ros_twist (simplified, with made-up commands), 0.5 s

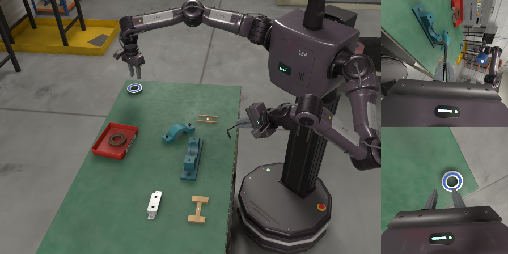R 454 -669 108, 0 0 -100, 18 -98 0, 36. L 463 35 240, 9 -81 -58, 2 -58 81, 6. Base. Camera 1205 678 1076, -47 -59 -66, -76 65 -4

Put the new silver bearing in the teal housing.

right_twist: {linear: {x: -0.006, y: 0.002, z: -0.131}, angular: {x: 0.00, y: 0.00, z: 0.00}}
right_gripper: {position: 0.036}
left_twist: {linear: {x: 0.000, y: 0.000, z: 0.000}, angular: {x: 0.00, y: 0.00, z: 0.00}}
left_gripper: {position: 0.000}
cmd_vel: {linear: {x: 0.000, y: 0.000}, angular: {z: 0.000}}
